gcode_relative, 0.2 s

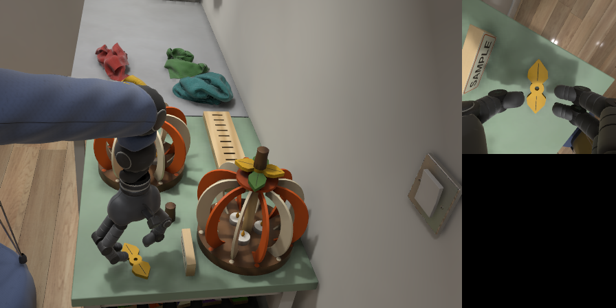R 609 -431 44, 1 1 -100, -91 -42 -1, 42, tips 0 -33 159, 15 32 160, -15 32 160. Base. Camera 580 -1170 830, 23 79 -57, 97 -19 13

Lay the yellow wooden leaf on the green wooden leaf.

G91 G1 X0.1 Y1.1 Z-12.9 A0.0 B0.0 C0.0 S42.2
